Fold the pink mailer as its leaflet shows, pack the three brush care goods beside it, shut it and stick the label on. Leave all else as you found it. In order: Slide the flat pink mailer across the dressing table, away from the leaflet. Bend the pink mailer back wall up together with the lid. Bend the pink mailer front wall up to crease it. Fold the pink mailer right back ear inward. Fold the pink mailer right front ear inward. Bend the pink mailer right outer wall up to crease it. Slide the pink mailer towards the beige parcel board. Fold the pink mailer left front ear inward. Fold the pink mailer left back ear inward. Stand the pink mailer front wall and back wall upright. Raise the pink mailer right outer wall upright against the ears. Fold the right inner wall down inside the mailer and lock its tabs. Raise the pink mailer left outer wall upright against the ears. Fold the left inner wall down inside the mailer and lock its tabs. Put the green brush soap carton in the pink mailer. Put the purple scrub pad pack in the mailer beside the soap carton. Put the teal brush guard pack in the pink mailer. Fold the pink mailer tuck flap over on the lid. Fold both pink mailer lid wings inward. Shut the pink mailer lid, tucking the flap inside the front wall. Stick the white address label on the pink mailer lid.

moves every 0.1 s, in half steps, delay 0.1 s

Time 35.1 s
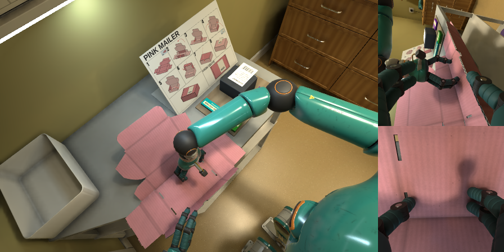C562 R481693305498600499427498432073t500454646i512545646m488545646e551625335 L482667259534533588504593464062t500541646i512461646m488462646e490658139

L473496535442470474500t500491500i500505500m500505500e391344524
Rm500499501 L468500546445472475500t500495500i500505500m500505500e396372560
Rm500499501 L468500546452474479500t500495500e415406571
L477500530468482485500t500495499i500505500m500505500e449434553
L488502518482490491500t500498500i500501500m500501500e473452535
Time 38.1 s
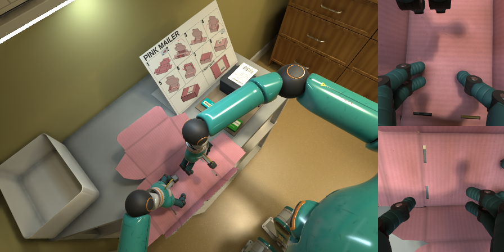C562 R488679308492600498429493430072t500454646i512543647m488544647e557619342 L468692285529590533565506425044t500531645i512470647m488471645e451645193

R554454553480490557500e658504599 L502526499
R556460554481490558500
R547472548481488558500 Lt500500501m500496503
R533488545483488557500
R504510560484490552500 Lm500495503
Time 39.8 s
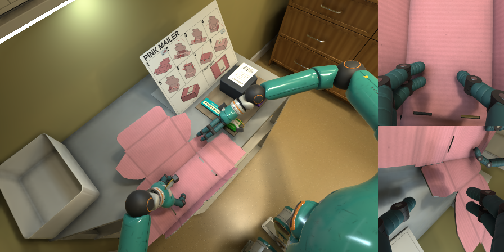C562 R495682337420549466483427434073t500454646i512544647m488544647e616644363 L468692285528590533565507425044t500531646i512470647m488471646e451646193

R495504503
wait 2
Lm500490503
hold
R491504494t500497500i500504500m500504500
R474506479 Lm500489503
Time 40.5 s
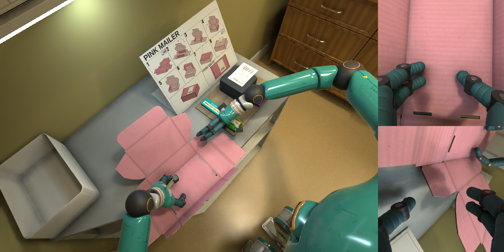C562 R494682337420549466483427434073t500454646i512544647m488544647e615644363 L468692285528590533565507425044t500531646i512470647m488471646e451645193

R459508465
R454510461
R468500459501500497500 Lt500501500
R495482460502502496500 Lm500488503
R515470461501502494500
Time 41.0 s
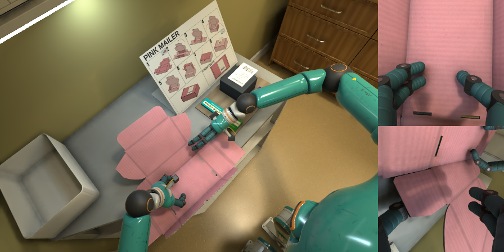C562 R486682327421550466482427434079t500452646i512547647m488548647e606643363 L468692285528590533565507425044t500531645i512470647m488471646e451645193

R522466461498500494500
R513468458491500494500
R492470455482498495500 Lt500501501m500487503
R469478458478494496500e463496496
R453488466474494498500
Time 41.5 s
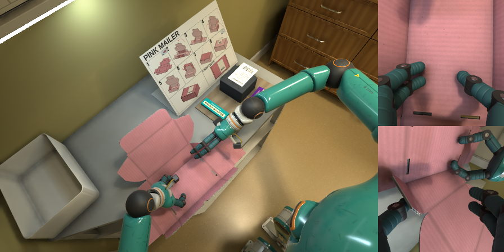C562 R489675316423552463479424438081t500449646i512548647m488548647e605641363 L468692285528590533566507425044t500531645i512470647m488471646e451645192

R443502480473494499500t500503500 Lm500487503
R440514497475494502500t500503499 Lm500486503
R446520509482496505500t500503499 Lt500502501
R465518512
R485512510
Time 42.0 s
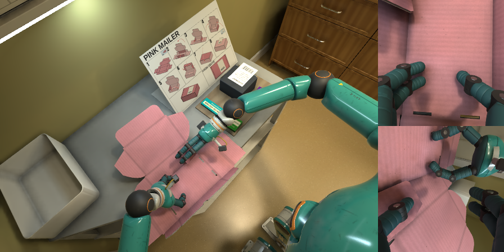C562 R476674312425542449482413455078t500452645i512548647m488548647e593649358 L468692285528590533565507425044t500531645i512470647m488470646e451645192

R499502506503502498500
R517490503508502497500t500499501 Lm500485503
R539470505518504498500t500498501
R557460505519504497500
R563456501513504494500 Lt500503501
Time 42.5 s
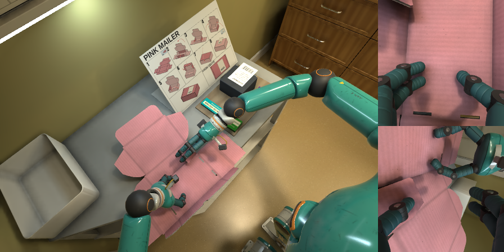C562 R481671313424547454480417448079t500452645i512548647m488548647e598640362 L468692285528590533565507425044t500531645i512470647m488470646e451645192

R569464492505502489500
R577476478498502487500e552456513
R586486464488500482500e557466510 Lm500484503
R596498457474500476500e562478507
R595510448471500474500
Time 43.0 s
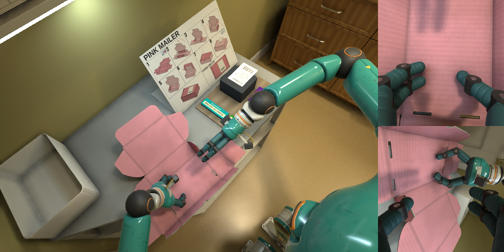C562 R500664309428554456471420448079t500452646i512548647m488548647e610631366 L468692285528590533565507425044t500531646i512470647m488470646e451645192

R580516439476498478500
R562526434483498485500 Lt500504501m500484503
R545542434
R520552451 Lm500483503
R490558485
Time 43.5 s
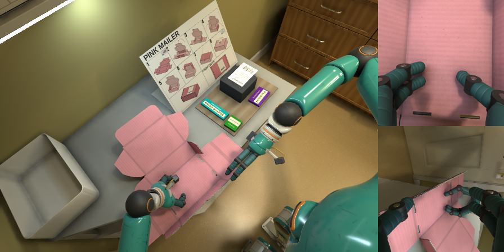C562 R521670292437556446458417463079t500452646i512548647m488548647e620633366 L468692285528590533565507425044t500531645i512470647m488470646e451646192

R468548514501500497500
R460522529501500494500
R454498536504500495500
R453484538 Lt500505501m500482503
R450478533498500501500e471482500
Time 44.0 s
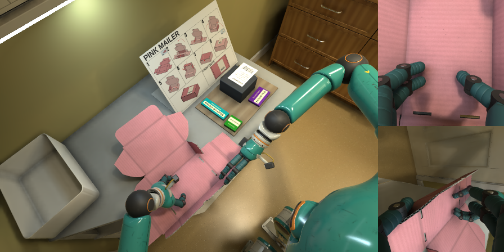C562 R513677295439559447456419462079t500451646i512548647m488548647e612636365 L468692285528590533565507425044t500531645i512470647m488470646e451646192

R443480516496500505500
R442484496494500509500
R447492475491500511500
R461500459487500513500
R479508447487500513500t500502500
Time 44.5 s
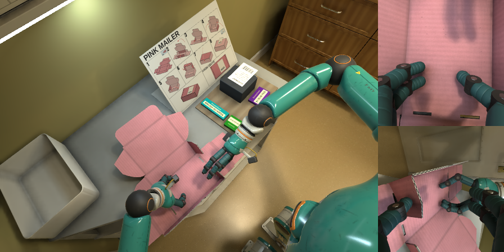C562 R499673294435551443461414467081t500450646i512548647m488548647e602640363 L468692285528590533565507425044t500531645i512470647m488470646e451645192

R494514448489500512500t500502500 Lt500505501m500481503
R503512464t500502500
R504510485 Lt500506501
R502504499
R502492518504500495500
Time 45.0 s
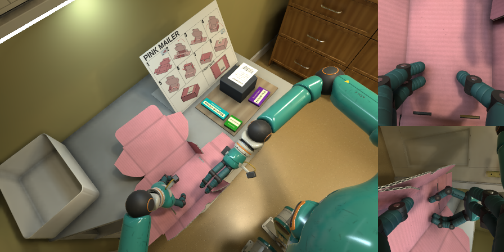C562 R499675285432543440468410472078t500452646i512548647m488548647e601647361 L468692285528590533565507425044t500531645i512470647m488470646e451645192

R504474543509500489500
R511462560506502491500 Lm500480503
R521458570500506500500t500499500e554454517
R533466567492508510500e580478512
R545484557486510519500
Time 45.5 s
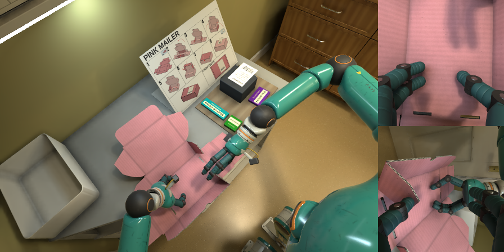C562 R502667296433548444463412469078t500453646i512548647m488548647e608636365 L468692285528590533565507425044t500531645i512470647m488470646e451645192

R563508533482514524500
R585534501481514525500 Lt500506501
R580538483484512520500e599534475 Lm500479503
R543524488e550512486
hold
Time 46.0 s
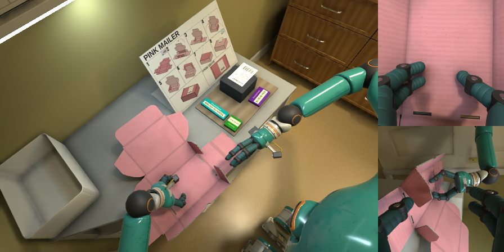C562 R521670302419526447479403486079t500452646i512548647m488548647e636643361 L468692285528590533565507425044t500531645i512470647m488470646e451645192

hold
Lt500506501
R501518497497502502500t500491500i500508500m500508500
R502550489494504509500t500486500i500513500m500513500 L500526500498500497500
R499568488493506512500 L500526500499500498500
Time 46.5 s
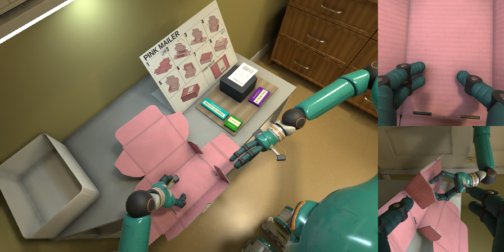C562 R522672301418524447480403487082t500450646i512549647m488549647e638645360 L468692285528590533565508425044t500531645i512470647m488470647e451645192

R493564497i500507499
R482546509498502501500
R471530522
R466516528 Lm500483501
R470504527 Lt500506502
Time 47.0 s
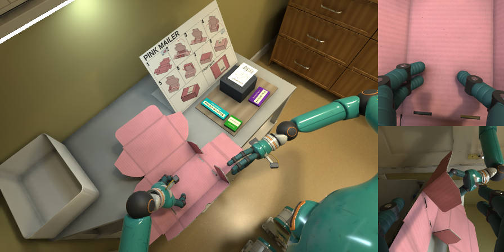C562 R518685302416517449485401491105t500438646i512560647m488560647e640669348 L468692285527590534565509425046t500532645i512470647m488467648e451645192

R483492521500500500500 Lm500484501
R496476515499498503500e500492507 L501526497m500487501
R501466512498496504500e503492505 Lt500499500i500503499m500501499
R496460508496494505500e498500501 Lt500491498i500508498m500513498
R489458505496492508500t500501500e489510495 Lt500483495i500514497m500520496
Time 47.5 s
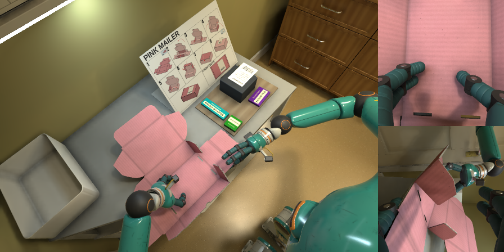C562 R516680306416515447487401492107t500436645i512561647m488560647e638669349 L468692286528590534566508425048t500530645i512471646m488459647e451646192

R482458505493490512500t500504500e479524490 Lt500481494i500514497m500523496
R472460502490490514500e470534484 Lt500486496i500508498
R466464492489492517500t500506501e459540479 Lt500500501i500499500m500519498
R462472482491496516500 Lt500518506i500486504m500507502
R460488476492498510500t500506502 Lt500518505i500486503m500502503
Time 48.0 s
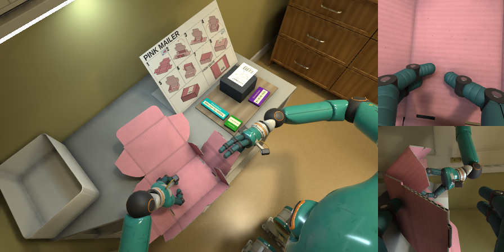C562 R510669305420501440499400499107t500436645i512561647m488560647e630677345 L467692286526590535565510425021t500515641i512483643m488470644e451646192

R461498473 Lt500515503
R465506473499500503500 Lt500514503m500502503
R473508477 Lt500514503
R482508483 Lt500514503m500501503
R494504494 Lt500514503
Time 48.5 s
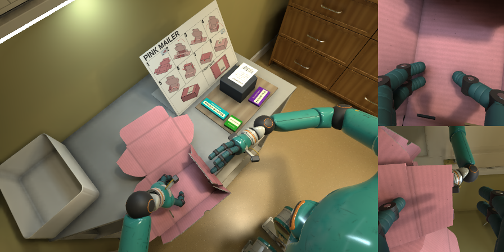C562 R502669299420497440502400501104t500439646i512561647m488560647e622680344 L467692286526590535566509425039t500526644i512470646m488471646e451645192

R509498506t500501500 L507524496t500514502
R525496519499500498500 Lt500514502m500499502
R542502534502500496500e547482509 Lt500514502
R553510532506500494500t500499500e557476510
R558520514506500491500t500498500e559478506 Lm500498501
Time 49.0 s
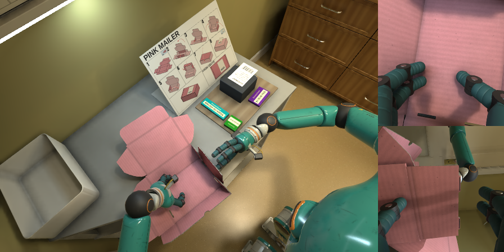C562 R507669303420499440501400500103t500441646i512561647m488560647e628677345 L467692286527590534566509425043t500531645i512470646m488471647e451645192

R561522491504502492500t500498500e565478500 Lt500512502m500497501
R567514470503510493500
R557506467502512496500t500499499 Lt500513503m500497502
R530502480502508499500 Lm500496502
hold
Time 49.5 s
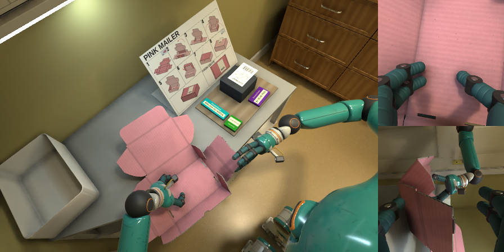C562 R523673300417507445494400496105t500439646i512561647m488560647e646670345 L467692286527590534566509425043t500531645i512470646m488471647e451645192

R498500501t500499500 Lm500496501
R498500501
Lm500495501
Lm500495501
Lt500514502m500495501
R500500500 Lm500494501
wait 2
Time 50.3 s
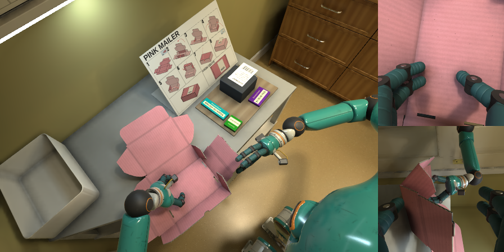C562 R525673300416507446494400496106t500438645i512561647m488560647e647669345 L467692286528590533566508425043t500530645i512470646m488471647e451645192

R498500501
R499498498t500504500i500496500m500497500 Lm500494501
R502492489500504500500t500512500i500488500m500489500 L511522498
R507482478502508499500t500512500i500488500m500489500 L513520501
R512476471500508500500t500509500i500488500m500489500 L514518503498500497500m500494501
R510474479497506492500t500505500i500488500m500489500 L516516506498498497500t500513501
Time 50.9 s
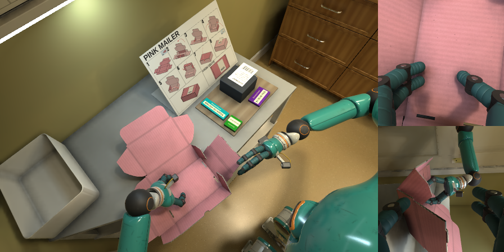C562 R526669295414507449494400496083t500449645i512549646m488550647e646660351 L468692286528590533566506425047t500533646i512470646m488468647e451646193

R504476495492500481500t500504500i500488500m500488500 L517516508
R501476512490496471500t500505500i500488500m500488500 L517516508500498500500t500507500m500498501
R499478510489494466500t500507500i500489500m500488500 L517516508t500503500m500499501
R498482508488496465500t500509500i500495500m500495500 L519516511502498499500t500501500
R496486512486498461500t500509500i500495500m500495500 L522516514501496497500t500498501m500501501
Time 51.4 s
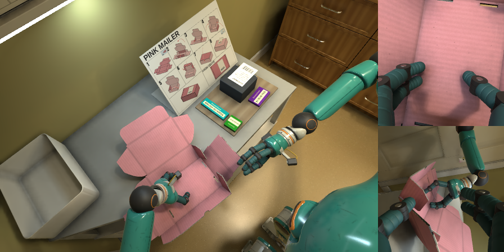C562 R527664295418522447472404503062t500456645i512534647m488535647e637633363 L470692288527590533567506426055t500540646i512470646m488466647e451646195

R494488516485498460500t500511500m500496500 L522516514t500497501m500502501
R491492518485504460500t500506499i500493499m500493499 L522516514500496500500t500495501m500503501
R485496517487510463500t500501500i500499500m500498500 L521516517500496500500t500495500
R482498519491514465500t500503500i500498500m500497500 L522516519t500494500m500503501
R475500524491518461500t500514497i500491498m500491498 L523516521501496497500t500494500m500503501
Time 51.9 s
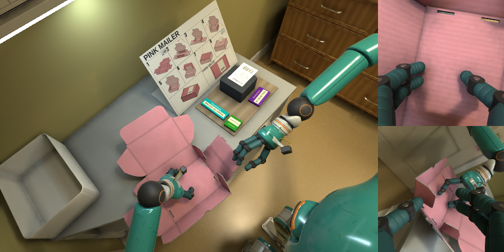C562 R524662300428545447438424519047t500465645i512529646m488530647e625603364 L475692293526590534570506429049t500535646i512470646m488468647e451649200

R465498531487522451500t500502500i500499500m500499500e432410478 L529516522501494497500
R456496534485524445500t500500501i500503500m500503500e431422476 L533516524499494498500t500496500m500502501
R452498537484526441500i500506501e430442477 L532516527499494498500
R456500534487526444500t500498501e432458478 L531516525499494498500
R462504530493528450500e435470478 L530514523499496498500t500501500
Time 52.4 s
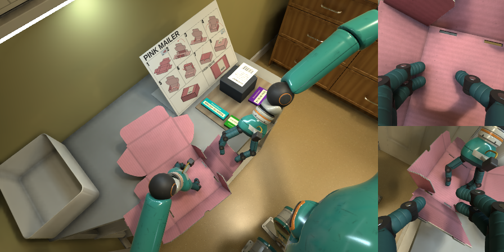C562 R514662309446570453417465543044t500469646i512530646m488530646e607586358 L481692299523590536574507433041t500528645i512470646m488471646e452651206

R465512526500530457500e435468474 L530514523499496496500
R467526522504532463500e428470468 L528514520499496496500t500503500
R466542518507532467500e421476464 L524514515m500499501
R467552515508532466500e415488463 L522514514499498498500t500503500
R473544511507524474500e433498472 L515514512t500503501
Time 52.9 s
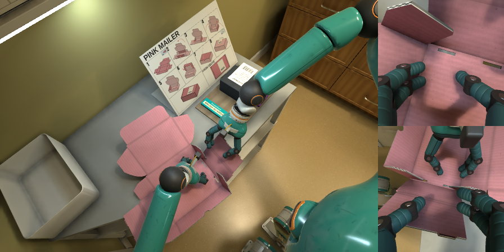C562 R506670314462587468424490564044t500469646i512530646m488530646e592580352 L486692303522590537576507436042t500530645i512470646m488471646e453653211

R487522506502512489500e469500487 Lt500503501m500498501
R498506504502504499500e495498496 L506514501t500503501
Lt500503501
R500500500 Lm500498502
Lt500504501m500498502
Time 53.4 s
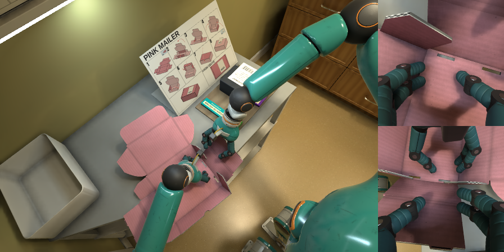C562 R504674315466590473429494570044t500469646i512530646m488530646e583580348 L487692304522590537577507436043t500530645i512470646m488470646e453654213

R498490494506484498500t500492499i500508500m500508500 L487514487501504494500
R497472481519458497500t500483499i500517500m500517500 L458514463506512491500t500504501
R489466469528440496500t500476500i500524500m500524500 L429514441509516489500m500497501
R480470463530434494500t500475500i500527500m500527500e456488467 L419516434508518487500m500496501
R472482461530432494500t500477500i500523500m500523500e442492457 L419516434508518487500
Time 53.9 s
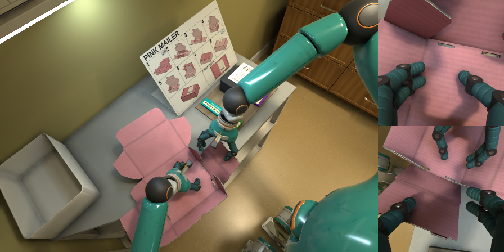C562 R503668311477595478410488542081t500450646i512548647m488548647e580579346 L478691297531586541571508430046t500534646i512470646m488470647e452652202

R463494460531430496500i500515500e432500449 L421514435509516489500t500499500
R450506454533430495500e417512437 L421514435508516487500
R434514445533430495500t500497500e410522426 L421514435507518488500
R429524441533430495500e411530417 L438514447506514491500t500499500
R438532447533430495500e422532415 L469512472m500501500
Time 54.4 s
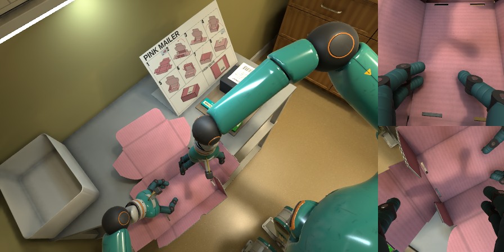C562 R490669298490600497404490473119t500432646i512567647m488567647e561580330 L458691281546578544559510420047t500533646i512470646m488467647e454649186

R454542461527444497500e442536435 L491512489t500499499m500502500
R471554478514470500500e463536462 L497512495496500501500m500503500
R483568489506488501500 Lm500504500
R489574495
R495570496 Lm500505499
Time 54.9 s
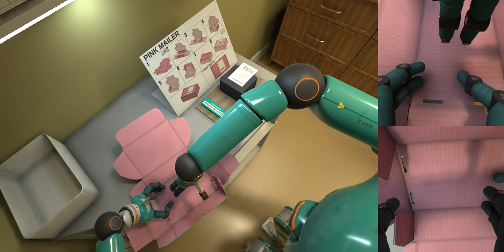C562 R481683291492599511419500441119t500431646i512567647m488567647e546590316 L456691280547577544558511419046t500531645i512470646m488467647e454648184

R497554499
R498538501 Lm500505499
R500528500e494512494 Lt500500501m500506500
R503522501
Lm500507500
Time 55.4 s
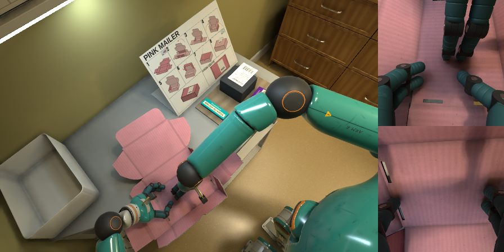C562 R480693290491599511419499442118t500432646i512567647m488567647e542598314 L456691279547577544558511419045t500531645i512470646m488467647e454648184

R503520501
L498512497m500508499
hold
R503514501t500505500i500495500m500496500 Lm500508499
R504502502 Lm500509499
R499492498m500496500
R491484494t500504500i500494500m500497499 Lm500509499
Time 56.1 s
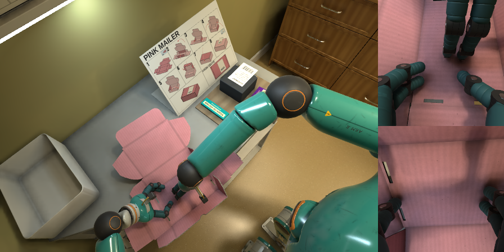C562 R480692290491599511419499442111t500436645i512564646m488563647e543598315 L456691280547577544558511419046t500532646i512470646m488468647e454648184

R486488490t500512502i500489502m500490501
R488502493t500527502i500479503m500479502 Lt500500499
R492516496t500500501i500497501m500498501 Lm500509499
R494526499t500491498i500506499m500507499
R500526500i500512498m500512498 L500494493t500499500
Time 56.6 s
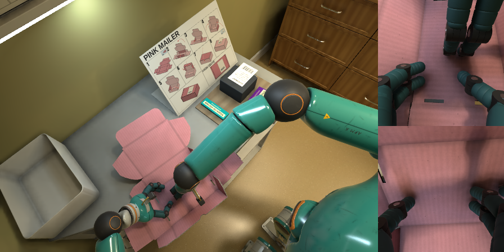C562 R478692288491599511419499442082t500452648i512550649m488551648e542599313 L456691280547577544558511419045t500532645i512470646m488469647e454648184

R505526504t500484497i500508498 L498460489
R511524509499498498500t500488497i500505499 L499430496503504501500m500502499
R517522518501496497500t500492498e503498508 L506420498513512506500m500495500
R528520527501494497500i500503501 L517422489525524512500m500493500
R537518538502494499500 L524424472539536519500m500494501
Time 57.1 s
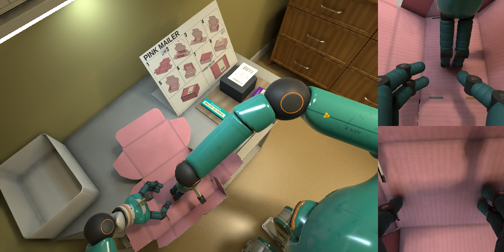C562 R480693291491599510420499440110t500436644i512565645m488561647e543598315 L458675277547575546550521416043t500531645i512470646m488473646e453641180

R543518546502492499500t500497500i500496502 L539438464548546525500
R547518553502490499500i500494502 L553464464552548528500
R550518553500490500500t500496500i500492502e529484543 L569486466550548529500
R551518555500490500500i500491502 L583498466551548529500
R549520552499490498500t500496501i500490502 L590504469548548528500
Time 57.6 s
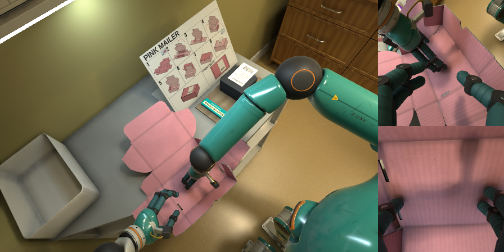C562 R490693303490599510426499433110t500437644i512567645m488561647e550592326 L474665267551564558500567426044t500531645i512470646m488470647e462644163

R547520548499490498500i500489502 L595510473546546529500
R542520544499492498500t500497501i500488502 L592524475541542528500
R537520538500494500500t500498501i500488503 L585546477533536524500
R529520529500496500500i500488502e516496516 L561546483522524514500
Rt500499500i500487503 L529524493509512506500
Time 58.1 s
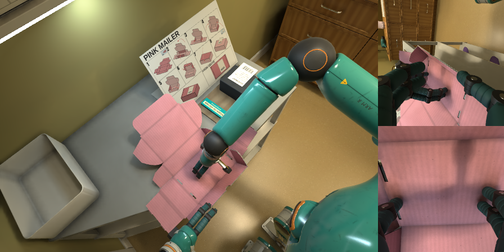C562 R498693311489599510430499429110t500436646i512565646m488561647e557590333 L496672261557557559463582457044t500531645i512470646m488470647e472658156

Rt500499500i500487502 L504506499
L497500502500500500500
Rt500500499i500486503
hold
R506522506t500501500i500486503 L495516503t500509500i500491500m500492500
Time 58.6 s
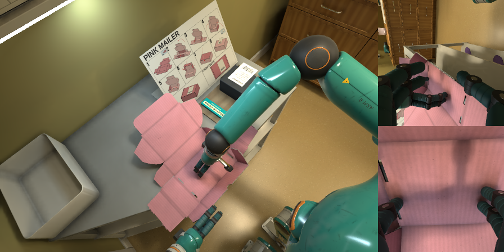C562 R499693312489599509430499428109t500436645i512563646m488561647e557589334 L498674260558556559461583460044t500531645i512470646m488470647e475661154

R501524502501500497500i500485503 L486542504499502498500t500517500i500483500m500483500
R500524500i500484503 L478550510t500516500i500484500
Rt500503501 L473536518500502500500i500489500
R504524502t500505501 L472512523498502504500
Rt500506501 L471490532494502506500t500502500
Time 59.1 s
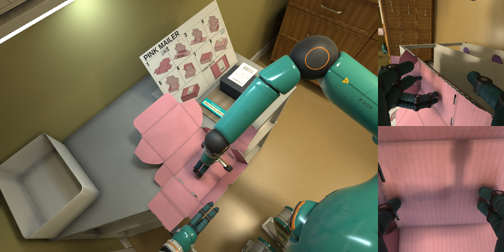C562 R498693311489599508430498428110t500433645i512560646m488561647e557590334 L493682263559556559460583461076t500547645i512454646m488454647e476665156

Rt500507502 L468476538
Rt500508502 L465472541497500502500
Rt500509502 L471472546500500500500
Rt500510502 L483474554503498498500
Rt500511502 L503480555506498494500
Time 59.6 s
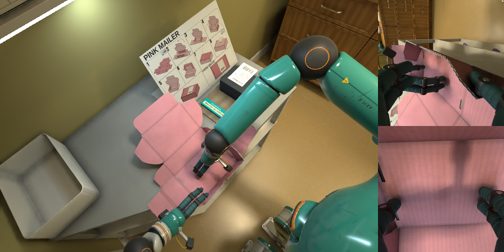C562 R498693311489599508430498428110t500433645i512560646m488561647e557590334 L486675275558558557459582460081t500551645i512453646m488453647e465662171

Rt500512502 L523486552511500491500t500498500
Rt500513502 L540494538513500487500t500497500
L553506522514500486500t500496500
Rt500514503 L553512508512500489500
Rt500514503 L540516495507500493500
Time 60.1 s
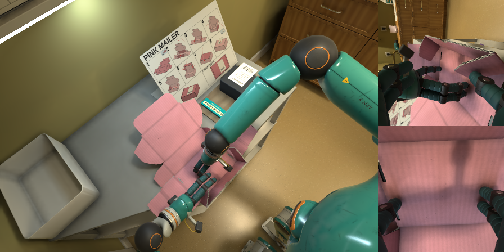C562 R498693311489599508430498428110t500434645i512561646m488561647e558590334 L497674283563545563467589469078t500548645i512453646m488453647e468671176

Rt500515503 L523512492504500495500
Rt500516502 L510508493t500499501
L489496498497500502500t500500501
Rt500517502 L461478502491500508500
L441464498492500513500t500501500
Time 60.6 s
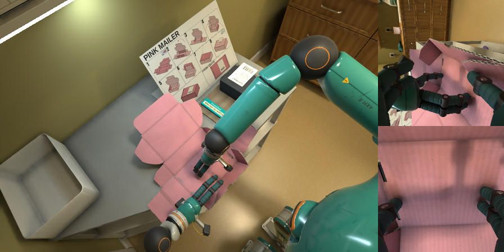C562 R498693311489599508430498428109t500435645i512562646m488561647e557590334 L498674282563545563468589469077t500547646i512453646m488453647e470672174

Rt500517502 L437456492494500516500t500501500
Rt500518502i500484503 L431460498501500519500t500501499
L420472513509500525500
L405494513517498525500
Rt500514502 L391518498521498524500t500501500
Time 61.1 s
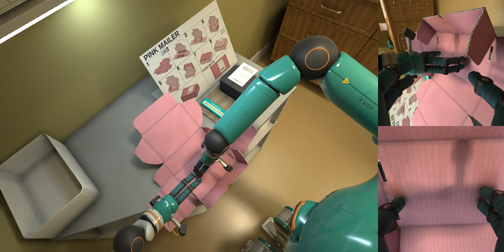C562 R498692311489599509430499428105t500439645i512562647m488561647e557590334 L479665282554555564451582470078t500548645i512453646m488453647e462661177

L393540495523500523500
Rt500513502i500484502 L406552507522500522500
L425560528518500517500
Rt500512502 L437568549514500514500
L458560552509500511500
